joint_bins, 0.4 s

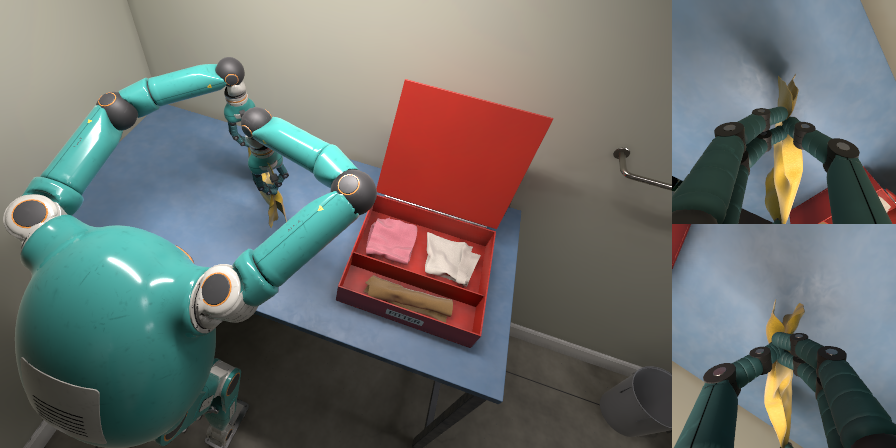R joints 134 68 -89 113 -69 88 115, 444 -146 184, 7 -7 -100, -72 68 -10, 0, tips 0 -9 144, 12 -4 144, -12 -1 146. L joints 122 34 -70 61 -83 97 11, 593 5 184, 6 -7 -100, 71 -69 9, 0, tips 0 7 145, 12 -4 147, -12 -3 147. Torso joints 417. Base. Camera -245 -520 1053, 59 15 -79, 34 -94 7

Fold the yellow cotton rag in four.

128 127 127 128 127 128 131 0 128 128 128 128 128 128 128 128 128 128 126 128 124 128 127 124 0 128 128 128 128 128 128 128 128 128 128 128 128 128
